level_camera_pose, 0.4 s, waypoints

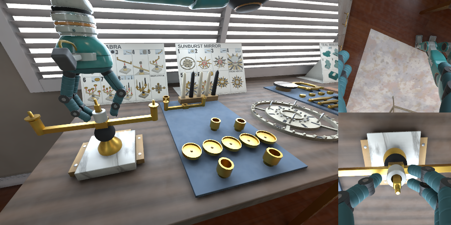R -157 140 249, -1 100 -3, -97 -2 -24, 37, tips 0 -28 146, 12 27 147, -12 26 147. L -452 -118 -257, 0 100 0, 83 0 56, 126, tips 0 75 145, 12 -74 147, -12 -74 147. Base. Head -34 30. Camera 278, 0 50 87, 100 0 0
R461535312499600497403498476037t500500500i500500500m500500500 L387471186500600500583500556126t500500500i500500500m500500500 B500500500 E500500

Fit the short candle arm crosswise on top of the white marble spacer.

R462519314499600497410498456038
